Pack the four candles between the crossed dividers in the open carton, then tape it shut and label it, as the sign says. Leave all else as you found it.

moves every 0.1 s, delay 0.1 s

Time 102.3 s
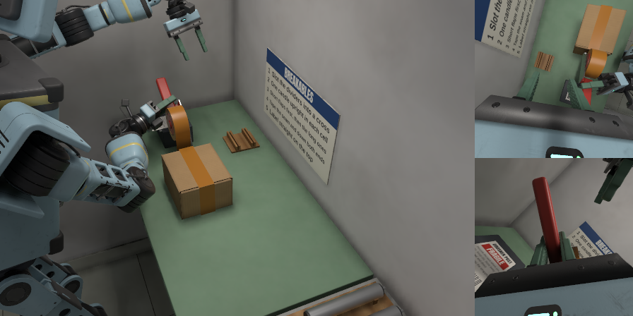C539 R448701578570480569520413454022e432702466 L469664583537589472413522456056e379634570

hold
R500500502
R498498506
R495491510
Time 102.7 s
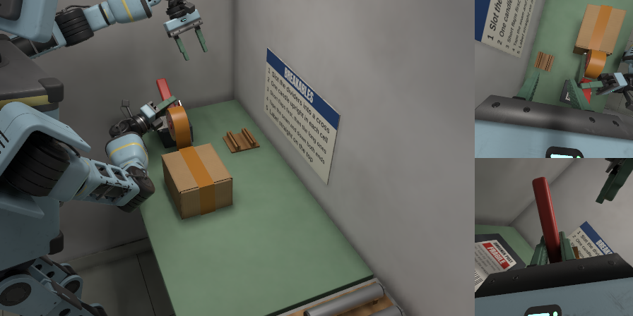C539 R448701578570480569519412456022e432702467 L469664583537589472413522456056e379634570

R494485512
R495477512
R497470511499499499500
R501468508500497496500
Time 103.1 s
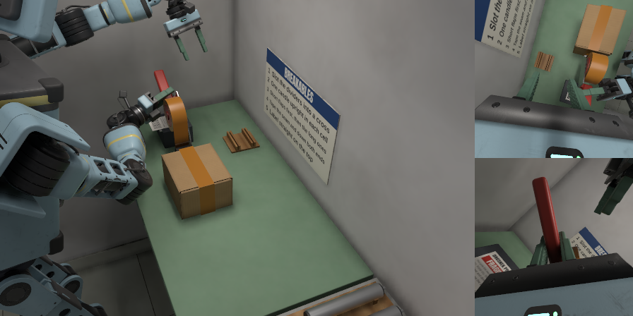C539 R446692584569480569519412456022e430698472 L469664583537589472413522456056e379634570

R504473504501495492500
R508480501501493490500
R510487500501492490500
R509493500502493490500
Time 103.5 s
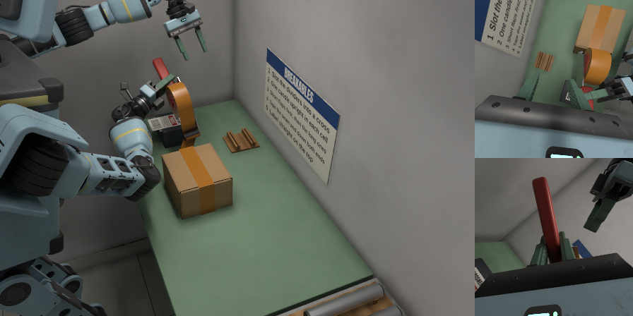C539 R448683585561472574513411456022e436696471 L469664583537589472413522456056e379634570

R507498500502495492500
hold
R501500500499499498500
hold
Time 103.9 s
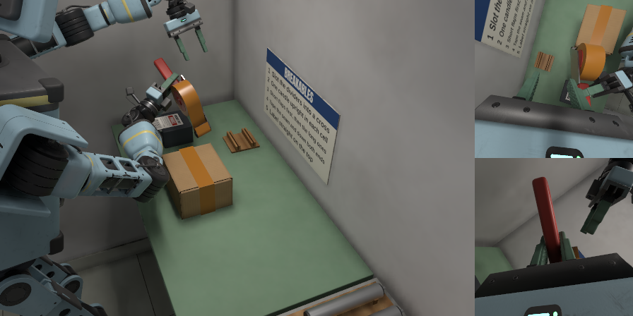C539 R451682585554465577508412454022e442695469 L469664583537589472413522456056e379634570

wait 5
R499500500
hold
hold
R500499500
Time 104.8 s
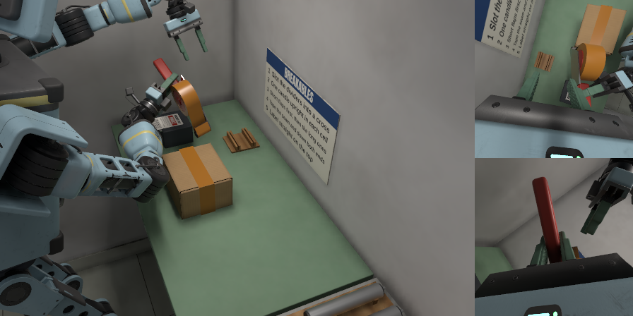C539 R451682585553465577508412454022e442695468 L469664583537589472413522456056e379634570

B500499500
B498494501
B496488502
B495482503
B493477504
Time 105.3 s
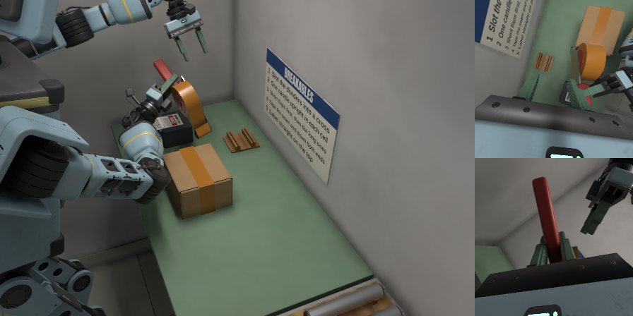C539 R451683582553465577508411454022e443695466 L469664581537589472413522455056e380634568

B492472505
B491469506
B490466506
B489465506
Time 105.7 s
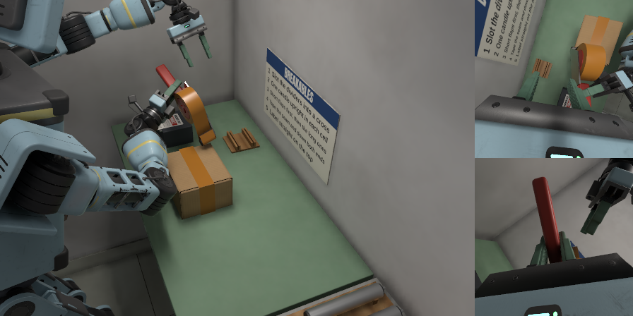C539 R456682570552465578509411454022e449695454 L474664569538589473414522454056e384634554

B489465506
B490465507
B491466506
B491470505
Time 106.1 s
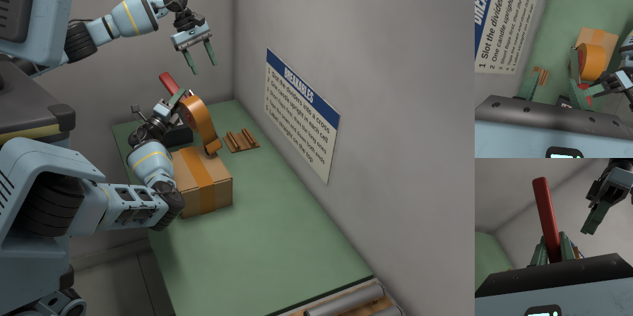C539 R460682559550465579510412454022e455695444 L478664558538589474415522452056e388634544

B492474505
B494479504
B495484503
B497490502
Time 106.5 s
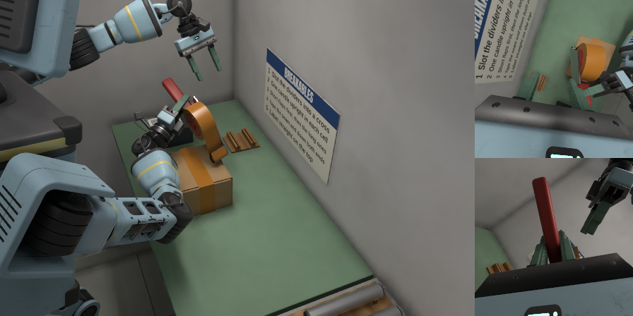C539 R464682550549465580510412455022e461695433 L482664549538589475416522451056e393634532

hold
hold
hold
R503501498498497500500 L500500500500500500472 B500499500
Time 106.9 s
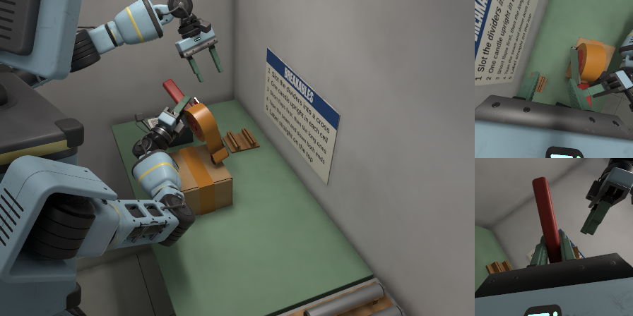C539 R464682550549465580511411455022e461695433 L482664549538589474416522451056e393634531

R508502494496493500500 L500500498
R515504490493488500500 L498502498497498499500
R519506488491484500500 L494505500494496498500
R523509485488479501500 L488509503489492496500
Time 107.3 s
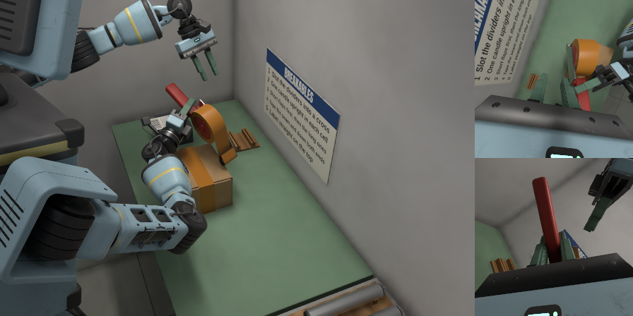C539 R468684546539471588517409462022e469695427 L482664548540588473417522449028e392635532

R527511482486476503500 L484512502484489494500
R533513479484477506500 L480516503479486493500
R536516479482479509500 L477518503476484492500
R539518481480483512500 L476519505474482492500
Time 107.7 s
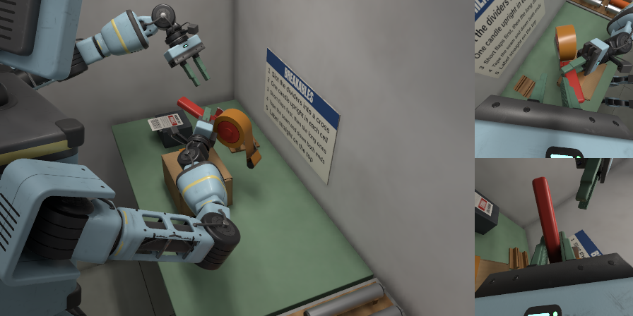C539 R480689538508492599533406490022e488688410 L475670549553575461430513430028e379647541

R541520482479487514500 L476518506474482492500
R544520481477491516500 L476518508475481492500
R545523479476493517500 L476518509475481493500
R542523478476495516500e511464502 L478517511476481494500
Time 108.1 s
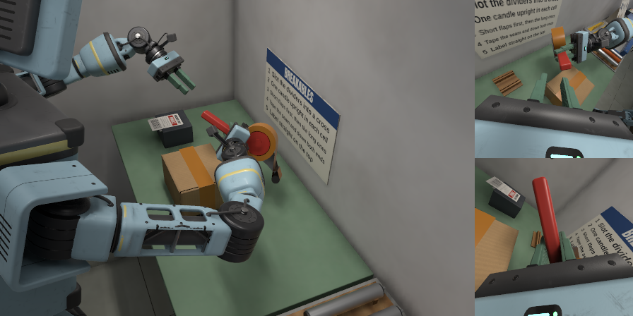C539 R500699529485526595557423530022e502666402 L463679553575549455456487411028e353670546

R541526475475497516500e506473507 L478518513476480495500
R537527473474500515500e503475511 L477517514476480495500
R535528470474502514500e500479515 L476518515476480495500
R531530466473503511500e498484515 L476518516476480495500
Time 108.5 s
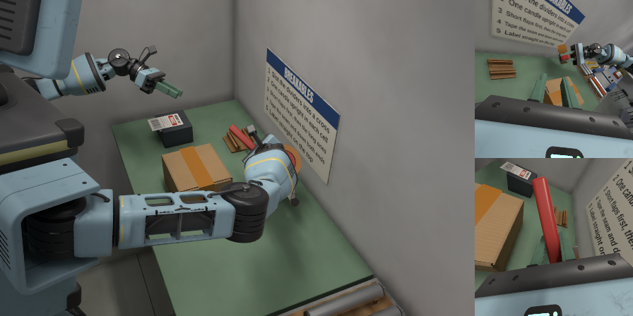C539 R515710519475550583570451551022e504659404 L455686558588531465478461411028e340679543

R528532460472504509500e498487514 L475520517476479495500
R522533455471505504500e500487508 L474520517476479496500
R518532453472506500500e501487504 L473519518476480496500
R514530454474506498500e501488503 L471519518476480496500
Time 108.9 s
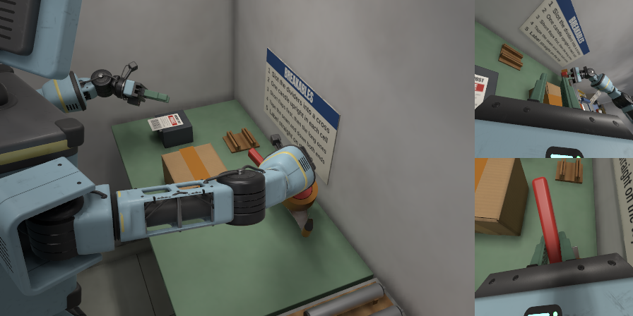C539 R526723502472576559579483559022e503653409 L444694565598516486501432427028e324687537

R510526460478505498500e501491504 L470521518476479496500
R506519471484503498500 L469522517476479497500
R503513481489501498500 L467523517475480497500
R501505491494500498500 L465522515475480497500
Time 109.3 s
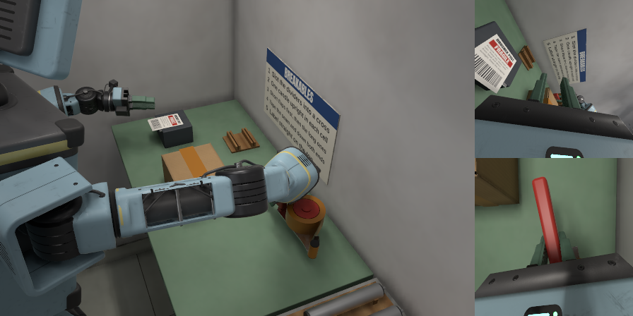C539 R530733487477590537583499556022e503650410 L431703573599511512515410459028e310690531

L464523513476481498500
L467520512479483499500
L473517510483486499500
L480513507487489499500
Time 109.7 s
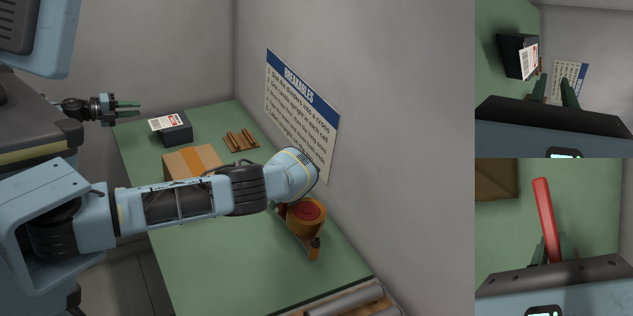C539 R530734485477591535583500556022e503649410 L416712578593516534519402496028e298688526

L487508504492493499500
L493504502496497500500
hold
L500500500500500500500
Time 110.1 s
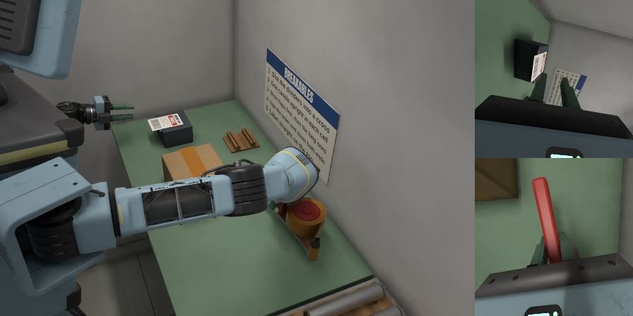C539 R530734485477591535583500556022e503649410 L411716580589519540518402508028e294685525

hold
R500500500 L501500500
R500504500 L502503500
R500509500 L505508499
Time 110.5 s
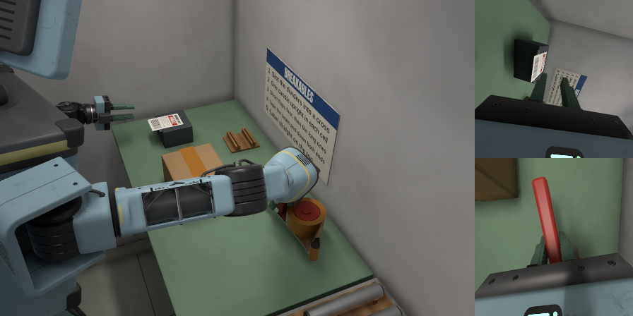C539 R530734485477591535583500556022e503650410 L411716580589519541517402508028e295686525

R500517499 L508516499
R501521500 L512521499
R500521500 L514524500500501500500
R501516500 L515524500
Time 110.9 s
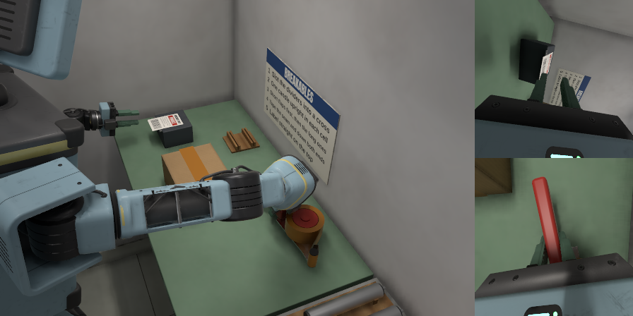C539 R530742485477591535583500556022e502655412 L415723580590519540518402508028e299691523

R501510500 L515519502
R501505499 L515515503
L515508504
L513505504
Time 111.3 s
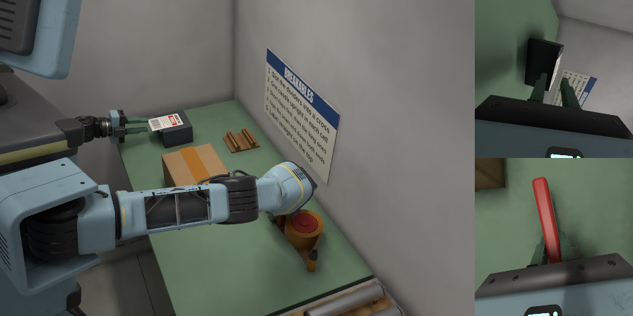C539 R530747485477591534583500556022e500660414 L423731581590519539517402508028e310700521

L509501504
L505501503
hold
hold
